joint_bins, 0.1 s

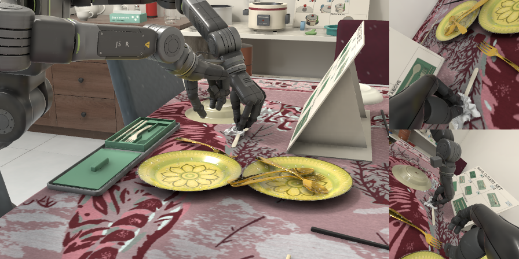R joints 88 72 -93 117 84 -30 -2, 475 -207 878, 17 18 -97, 66 71 25, 25, tips 15 27 124, 24 67 125, 6 67 125, -10 40 66, -21 39 59. L joints 97 13 -116 77 84 -38 22, 560 -19 774, -6 13 -99, -66 74 13, 0, tips 19 -40 125, 25 -51 126, 6 -43 123, -10 -43 57, -22 -42 51. Torso joints 228. Base. Camera 479 -1302 1197, -3 95 -32, 100 3 -1

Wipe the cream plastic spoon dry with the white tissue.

128 128 128 128 128 128 128 68 128 128 128 128 128 128 128 128 128 128 128 128 128 128 128 127 124 129 126 127 127 131 0 128 126 128 128 128 128 128 128 128 128 128 128 128 128 128 128 128 128 128
